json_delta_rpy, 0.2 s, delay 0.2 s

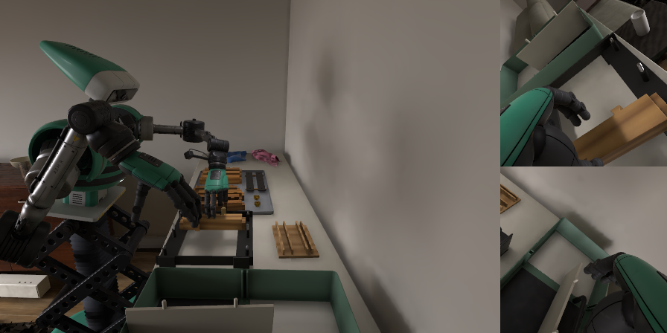R 400 -523 297, -1 0 -100, 100 -2 -1, 96, tips 15 -12 123, 21 106 124, 4 106 125, -13 107 122, -28 104 102. L 455 -130 121, 1 0 -100, 4 100 0, 51, tips 15 -14 125, 24 -80 125, 6 -80 125, -10 -40 66, -21 -39 60. Base. Camera 541 -1058 566, 4 95 -30, 100 -4 0

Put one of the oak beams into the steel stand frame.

{"left": {"position": {"x": 0.2, "y": 1.0, "z": -12.0}}}
